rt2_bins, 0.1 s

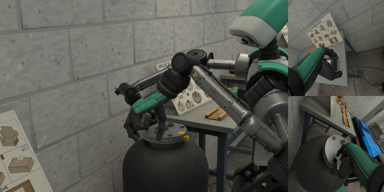R 536 -140 39, 0 0 -100, -56 -83 0, 13, tips 17 27 107, 18 67 108, 6 44 74, -10 41 65, -21 40 59. L 339 399 231, 0 -1 -100, -99 -17 1, 44, tips 15 -17 125, 24 -76 125, 6 -77 125, -10 -40 66, -22 -39 60. Base. Camera 52 1200 567, 33 -91 -26, -94 -34 -3

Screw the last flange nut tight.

0 128 128 127 129 129 168 220 128 128 128 128 128 128 128 128 128 128 128 128 128 128 128 128 128 128 128 128 128 138 128 128 128 128 128 128 128 128 128 128 128 128 128 128 128 128 128 128
